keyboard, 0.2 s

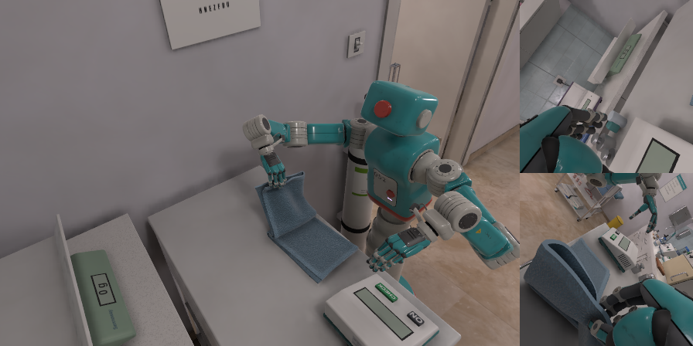R 5 604 722, 2 100 -5, 49 -6 -87, 4, tips 11 27 80, 14 41 83, 3 40 83, -8 36 80, -18 36 72. L 210 580 426, -33 94 -10, 90 35 26, 63, tips 10 8 81, 14 -69 82, 3 -70 83, -8 -70 80, -19 -69 68. Camera 1573, -5 62 79, 100 8 0

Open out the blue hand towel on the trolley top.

R> a18 f22 w28 k1 l1 x4
